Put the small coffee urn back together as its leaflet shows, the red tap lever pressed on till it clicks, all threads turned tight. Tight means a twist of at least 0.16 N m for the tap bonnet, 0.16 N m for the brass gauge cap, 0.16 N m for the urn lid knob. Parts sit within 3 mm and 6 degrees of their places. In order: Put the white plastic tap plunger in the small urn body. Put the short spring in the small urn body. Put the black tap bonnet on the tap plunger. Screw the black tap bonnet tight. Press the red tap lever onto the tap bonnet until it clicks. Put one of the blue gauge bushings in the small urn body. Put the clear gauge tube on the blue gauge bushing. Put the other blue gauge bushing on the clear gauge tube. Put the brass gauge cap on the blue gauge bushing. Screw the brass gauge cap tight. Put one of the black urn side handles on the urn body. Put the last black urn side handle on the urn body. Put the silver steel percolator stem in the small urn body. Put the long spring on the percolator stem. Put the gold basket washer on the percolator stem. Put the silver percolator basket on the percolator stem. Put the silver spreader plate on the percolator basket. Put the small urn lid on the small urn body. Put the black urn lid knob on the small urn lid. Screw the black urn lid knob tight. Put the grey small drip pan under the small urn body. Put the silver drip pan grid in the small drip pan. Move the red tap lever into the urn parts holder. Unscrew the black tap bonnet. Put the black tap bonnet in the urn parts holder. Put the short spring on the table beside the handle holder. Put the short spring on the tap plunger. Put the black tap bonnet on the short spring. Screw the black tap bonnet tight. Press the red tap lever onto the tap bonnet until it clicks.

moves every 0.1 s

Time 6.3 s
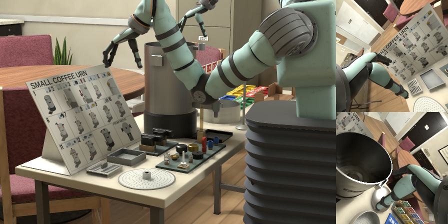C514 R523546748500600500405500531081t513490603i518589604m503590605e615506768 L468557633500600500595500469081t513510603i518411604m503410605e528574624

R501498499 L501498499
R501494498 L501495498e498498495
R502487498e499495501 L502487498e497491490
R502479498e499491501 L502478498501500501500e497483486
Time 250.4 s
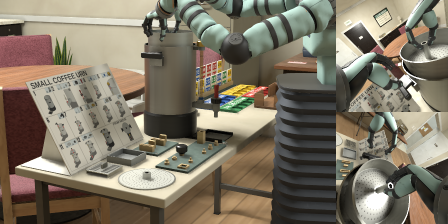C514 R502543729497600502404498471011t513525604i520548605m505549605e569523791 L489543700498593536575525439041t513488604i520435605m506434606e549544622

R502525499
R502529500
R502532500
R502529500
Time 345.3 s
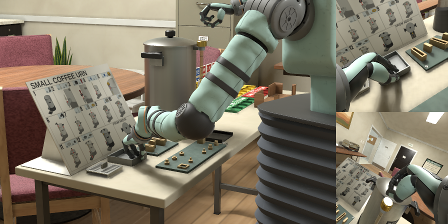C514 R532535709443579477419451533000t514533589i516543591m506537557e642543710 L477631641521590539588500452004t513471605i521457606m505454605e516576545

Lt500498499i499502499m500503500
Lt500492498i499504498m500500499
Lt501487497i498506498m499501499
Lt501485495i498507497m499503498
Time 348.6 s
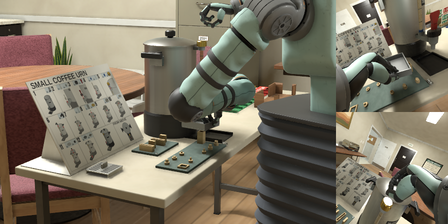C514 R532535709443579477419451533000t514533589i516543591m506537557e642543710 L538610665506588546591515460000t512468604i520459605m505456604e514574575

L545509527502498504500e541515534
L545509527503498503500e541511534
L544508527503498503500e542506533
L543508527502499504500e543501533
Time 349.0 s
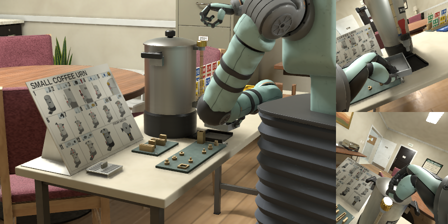C514 R532535709443579477419451533000t514533589i516543591m506537557e642543710 L558614678499587549591521464000t512468604i520459605m505456604e533580590

L542510526502499504500e539493536
L538513524502498503500e534486538
L530516519502499502500e532487529
L516519509e521492516
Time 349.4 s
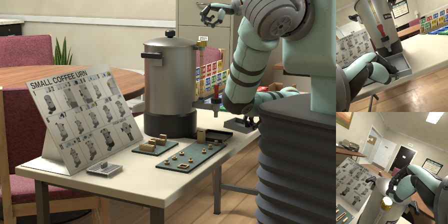C514 R532535709443579477419451533000t514533589i516543591m506537557e642543710 L575621689493585551590527467000t512468604i520459605m505456604e550575604

L504519501e509494509
L499511499e502497505
hold
Lt502491498i499506498m500503499
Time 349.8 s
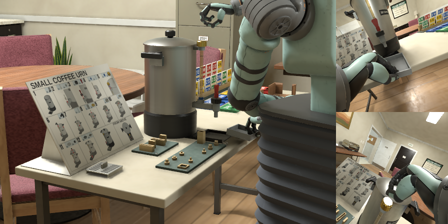C514 R532535709443579477419451533000t514533589i516543591m506537557e642543710 L576626690493585552590527467000t512468604i520459605m505456604e553574607

Lt502493498i499505498
Lt502492498
hold
L499499497
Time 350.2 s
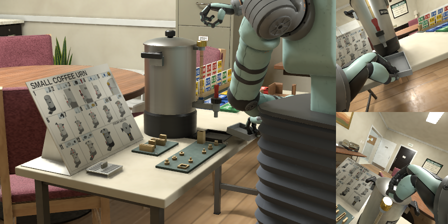C514 R532535709443579477419451533000t514533589i516543591m506537557e642543710 L576626690493585552590527467000t512469604i520460605m505456605e552574607

hold
hold
hold
hold
Le498495506
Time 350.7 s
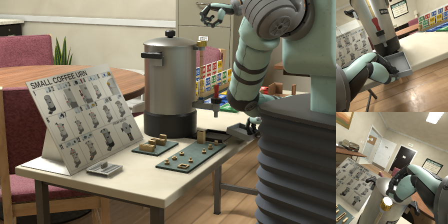C514 R532535709443579477419451533000t514533589i516543591m506537557e642543710 L575626690494585552590527467000t512469604i520460605m505456605e552574606

Le495491510
L499499499499497498500t503490497
L498500500497493493500e503494507
L499500500496492492500
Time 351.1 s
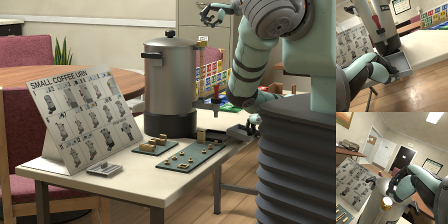C514 R532535709443579477419451533000t514533589i516543591m506537557e642543710 L575627690495587550593522471000t512469604i520460605m505456605e552571609

L499499500497494495500
hold
hold
L497501501498498496500
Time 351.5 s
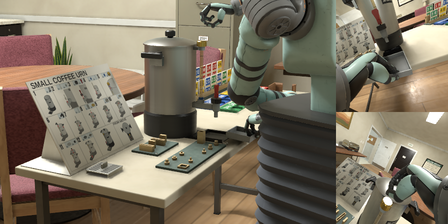C514 R532535709443579477419451533000t514533589i516543591m506537557e642543710 L575627690497588547596517476000t512469604i520460605m505456605e553571610

L493502504497495492500
L491501505498496494500e496494507
L490500504
L491499504499500499500
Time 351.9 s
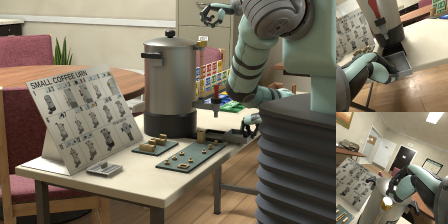C514 R532535709443579477419451533000t514533589i516543591m506537557e642543710 L572629693501590544598508480000t512469604i520460605m505456605e551569612

L492497503
L495498501
hold
hold
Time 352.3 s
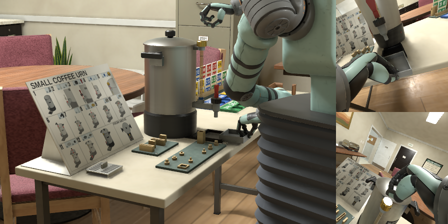C514 R532535709443579477419451533000t514533589i516543591m506537557e642543710 L569629694502590543598507480000t512469604i520460605m505456605e550568613

L490498504
L479499509
L473499512501500500500
L471499512
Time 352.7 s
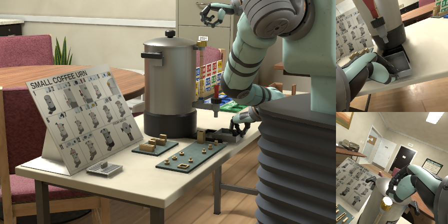C514 R532535709443579477419451533000t514533589i516543591m506537557e642543710 L562629698502590543598507480000t512469604i520460605m505456605e548566614

L476498510t504489496m500504497
L483498507t504488496m500505497
L488498505t504489496m500504497
L492499503t503491497i499503499m499504498e498494505
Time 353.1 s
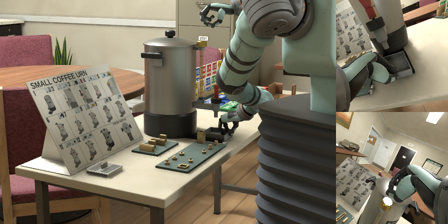C514 R532535709443579477419451533000t514533589i516543591m506537557e642543710 L553629702502590544598507480000t512469604i520459605m506456604e545564616

L495499501
L498498499
Li498504498
Lt504489496
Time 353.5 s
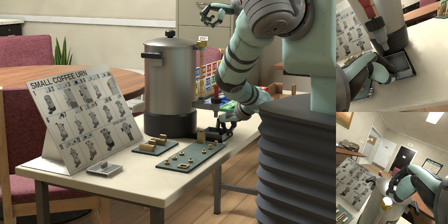C514 R532535709443579477419451533000t514533589i516543591m506537557e642543710 L552629702502590544598508480000t512469604i520459605m505456604e545563617

Lt503493498i499503499m500503499
Lt501498500i500501500m500501500
Lt500501500i501500500m500499500
Lt500501500i500499500
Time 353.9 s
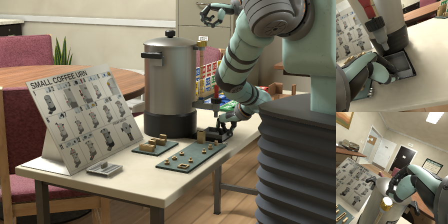C514 R532535709443579477419451533000t514533589i516543591m506537557e642543710 L552629702502590544598508480001t512471605i520459605m505455605e545563617

Lt500502499i500498500m500498499
Lt500502500i500496501m500497500
Lt501505500i501491500m500494500
Lt501511500i500483499m500489501
Lt501508500i500484500m500491501
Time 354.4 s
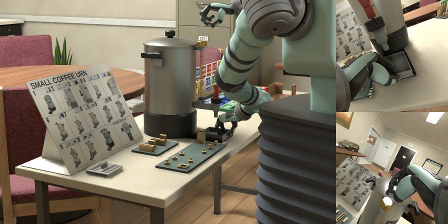C514 R532535709443579477419451533000t514533589i516543591m506537557e642543710 L552629703502590544598508480013t512476604i520453605m505448605e545563617

Lt500504500i500489500
Lt500499500m501498500
hold
L500497498
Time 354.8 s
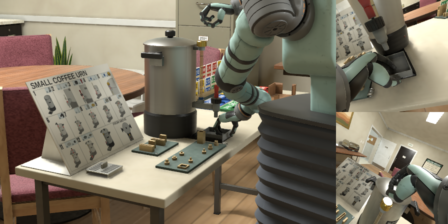C514 R532535709443579477419451533000t514533589i516543591m506537557e642543710 L552629702502590544598508480024t512479604i520442605m506443605e545563617

L500489494i500501500
L500480490
L499478489e480498495
L499481490e482493499
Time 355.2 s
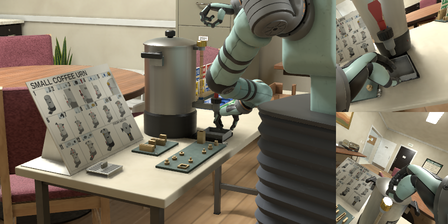C514 R532535709443579477419451533000t514533589i516543591m506537557e642543710 L552622699502590544598508480024t512479604i520443605m506443605e538563614

L499488494e490495501
Le498498501
hold
hold
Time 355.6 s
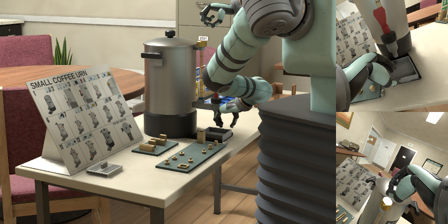C514 R532535709443579477419451533000t514533589i516543591m506537557e642543710 L552620698502590544598508480024t512479604i520443605m506443605e535562614

Li500499500
L500498498t500504501i499495501m499503498
Lt500513502i498485502m499514488
Lt500523500i496476500m499520474
Lt501527498i495475497m500516465
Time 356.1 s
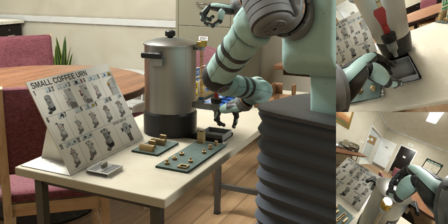C514 R532535709443579477419451533000t514533589i516543591m506537557e642543710 L552620698502590544598508480035t512490606i518429607m504456593e535562614

Li495482497m501507471
Lt500512498m501502485
Li498497499m500501495
Lm500500497
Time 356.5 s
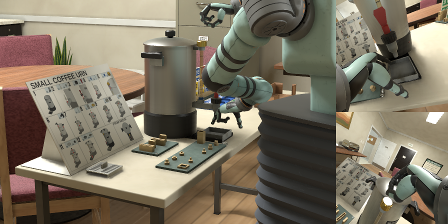C514 R532535709443579477419451533000t514533589i516543591m506537557e642543710 L552620698502590544598508480060t513510603i513411604m505464565e535562614

hold
hold
Ri501499500
hold
Ri500499499
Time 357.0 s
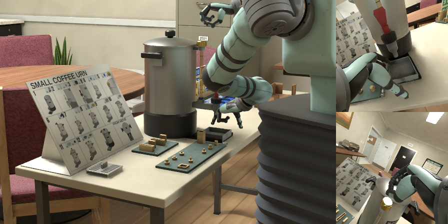C514 R532535709443579477419451533000t514533589i517543591m506537557e642543710 L552620698502590544598508480061t513510603i513411604m505463563e535562614

hold
hold
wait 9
Ri501498499
hold
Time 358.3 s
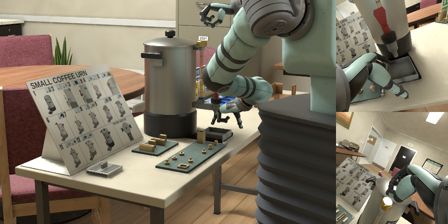C514 R532535709443579477419451533000t514533589i516543591m506537557e642543710 L552620698502590544598508480061t513510603i513411604m505463563e535562614

Ri500498499
hold
hold
hold
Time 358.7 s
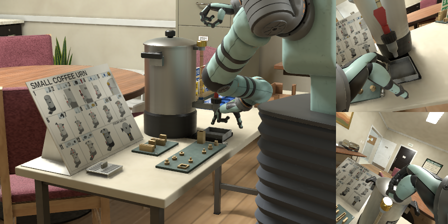C514 R532535709443579477419451533000t514533589i516543591m506537557e642543710 L552620698502590544598508480061t513510603i513411604m505463563e535562614

hold
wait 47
Le505507496
L501499499e512517488
Le517522484
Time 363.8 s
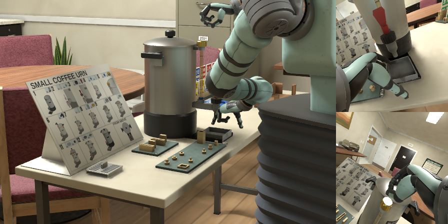C514 R532535709443579477419451533000t514533589i516543591m506537557e642543710 L552620698502590543598507480061t513510603i513411604m505463563e538566612

Le520522484
L500498498501500501500e523520484
Le523515487
L499499498
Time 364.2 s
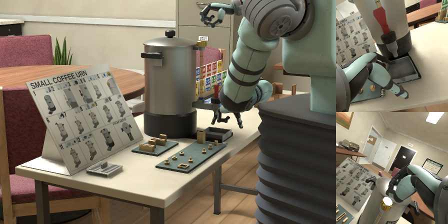C514 R532535709443579477419451533000t514533589i516543591m506537557e642543710 L552620698502590543598507480061t513510603i513411604m505463563e547575605

hold
hold
hold
L500498499
hold
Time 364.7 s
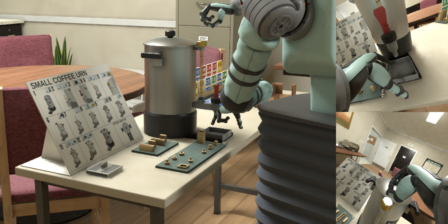C514 R532535709443579477419451533000t514533589i516543591m506537557e642543710 L552620698502590544598508480061t513510603i513411604m505463563e548575604

hold
hold
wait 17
L488498490t500492501i500508501e485503492
L475498480501501499500t500489498i500515493e470507480
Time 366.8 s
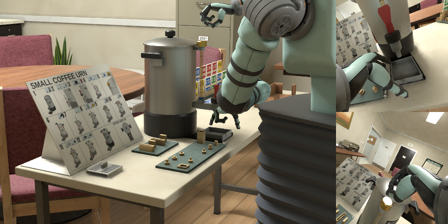C514 R532535709443579477419451533000t514533589i516543591m506537557e642543710 L548620695502590544598508480054t513507604i513416604m505463563e545576603

L466499472502502498500t500486492i500517488e464509469
L459500466502502498500t500487487i500512487e462507463
L456500464502502499500t500490489i500509493
L456501465502502499500t501489493i501510498
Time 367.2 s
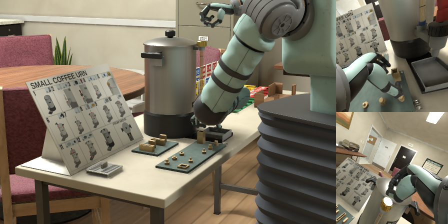C514 R532535709443579477419451533000t514533589i516543591m506537557e642543710 L530621681506588547597506477029t513491592i513434592m505463563e528579587

L457501466501502498500t500490497i501511500
L456501465501502498500t501492499i501505500
L456501465502502499500t500497500i500504500e468486461
L456501465502502499500i500502500e468482462
